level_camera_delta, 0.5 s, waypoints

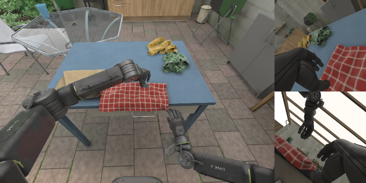R 160 549 303, -17 40 90, -7 -92 39, 36, tips 13 15 104, 18 63 105, 3 64 105, -11 64 102, -23 66 91. L 39 460 444, 5 99 13, -54 14 -83, 33, tips 12 -17 104, 17 -62 105, 0 -62 106, -10 -63 102, -23 -64 92. Base. Head 0 50. Camera 1344, 0 77 64, 100 0 0

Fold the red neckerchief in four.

R500501500503498500501t500500500i500500500m501501500r500500500l500500500 L599513553486514506500t500500500i500500500m500500499r500500500l499501501 B500500500 E500499
